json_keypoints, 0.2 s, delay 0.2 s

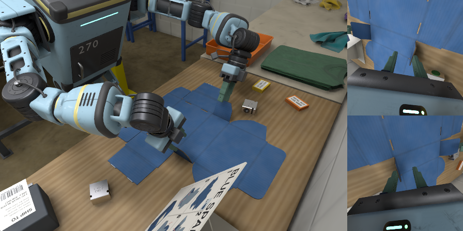R 653 -145 90, 1 47 -88, 0 88 47, 40. L 657 119 90, 1 -48 -88, 0 88 -48, 40. Base. Camera 937 -479 595, -49 55 -68, 77 64 -4
{"right": {"points": [651.8, -201.6, 195.4, 652.8, -171.0, 75.5, 652.9, -118.3, 103.9]}, "left": {"points": [656.0, 177.1, 194.7, 656.8, 145.5, 75.0, 656.7, 92.8, 104.1]}, "base": [0.0, 0.0, 0.000]}

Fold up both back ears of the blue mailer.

{"right": {"points": [652.6, -173.6, 167.0, 652.8, -121.1, 55.1, 652.7, -75.0, 92.5]}, "left": {"points": [656.8, 149.4, 167.5, 656.7, 96.4, 55.7, 656.9, 50.2, 93.5]}, "base": [0.0, -0.1, 0.000]}
